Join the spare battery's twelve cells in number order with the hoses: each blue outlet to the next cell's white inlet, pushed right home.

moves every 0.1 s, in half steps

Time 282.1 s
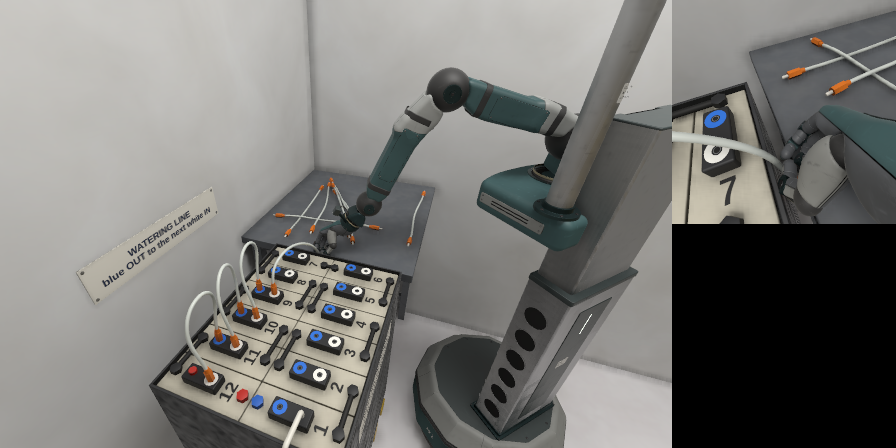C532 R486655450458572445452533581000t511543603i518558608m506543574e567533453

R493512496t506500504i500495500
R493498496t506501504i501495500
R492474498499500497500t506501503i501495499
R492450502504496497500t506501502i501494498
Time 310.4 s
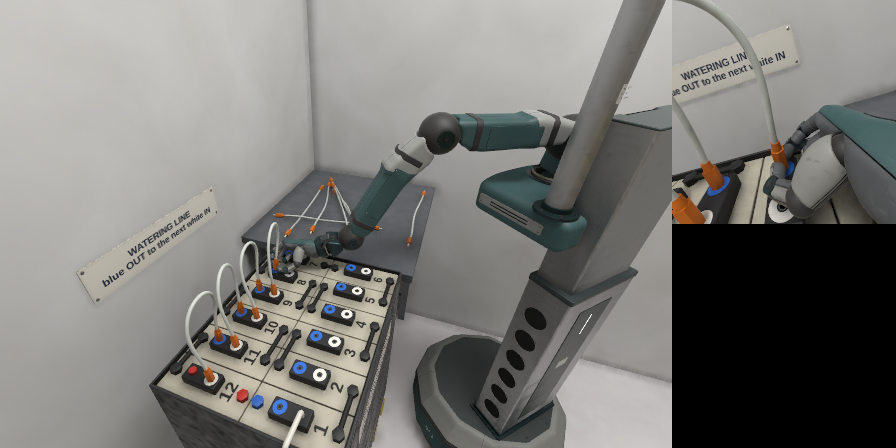C532 R456645424435547440428488569003t521534607i519558609m507545563e563554441

R502498501
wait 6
Rt499517491i504482488
Rt500503499i501496499
Rt500498500i500502500
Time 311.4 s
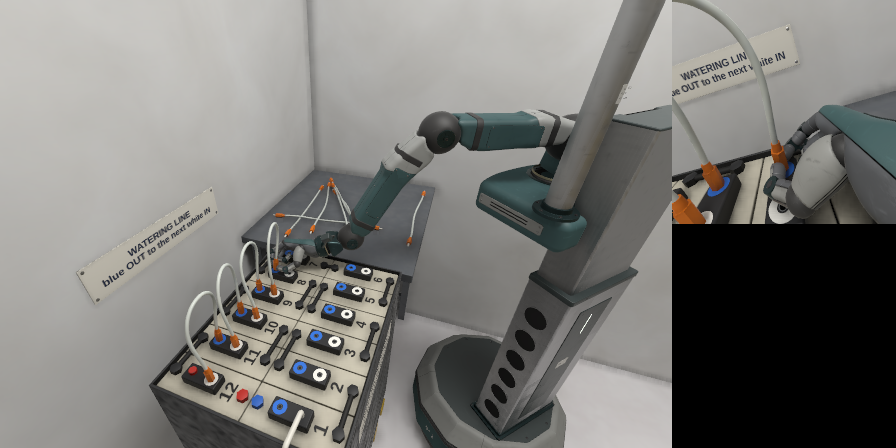C532 R456645424435547440428489569003t520533607i519557609m507545563e563554441

Rt501496501i500504500
Rt499492499i499509499m500499502
Rt498490499i499511498m500499505
Rt497495499i499508499m500500506
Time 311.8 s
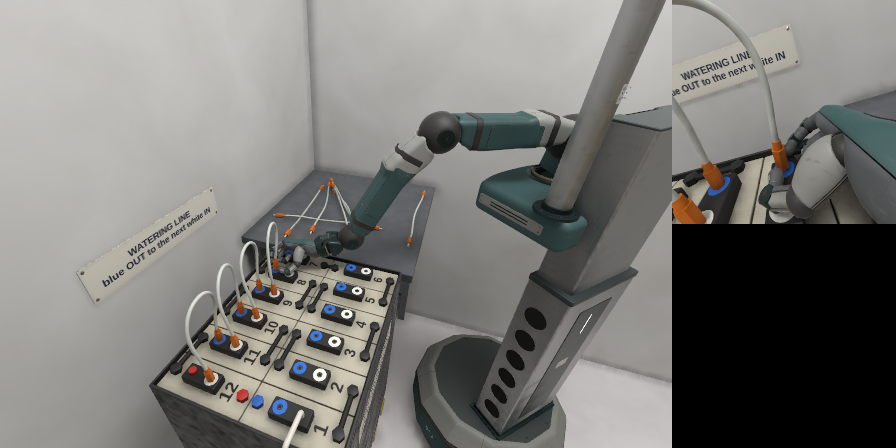C532 R456645424435547440428489569016t519525606i518567608m507544566e563554441

Ri499503500m500500506
R500496500498500499500t498502500m500500506
R500488500495502497500i500499500
R498480499494502494500m500499503
